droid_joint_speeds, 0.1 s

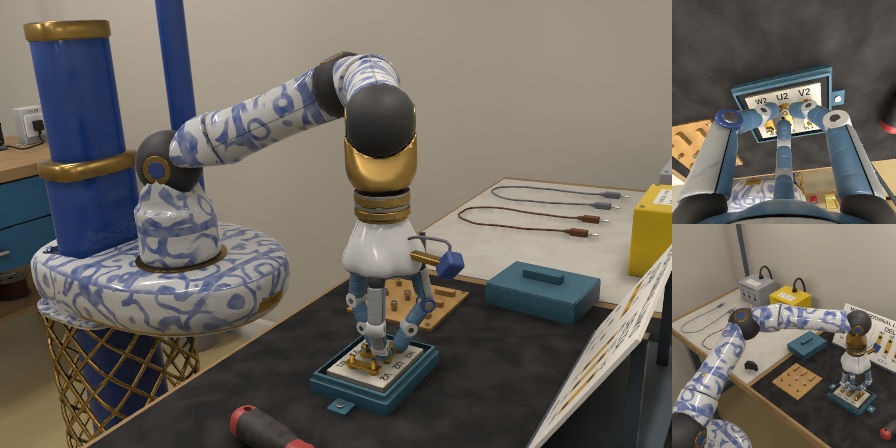R joints -25 68 -83 83 67 86 76, 567 -154 50, 0 0 -100, -67 -74 0, 14, tips 0 -15 147, 13 8 147, -13 7 147. Torso joints 424. Base. Camera 900 -715 402, -55 78 -31, 83 56 -5

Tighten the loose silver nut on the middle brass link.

[0.03, -0.16, 0.21, -0.01, -0.19, -0.15, -1.98, 0.89, 0.000, 0.000, 0.000, 0.000, 0.000, 0.000, 0.000, 0.000, 0.000, -0.007, 0.000, 0.000, 0.00]
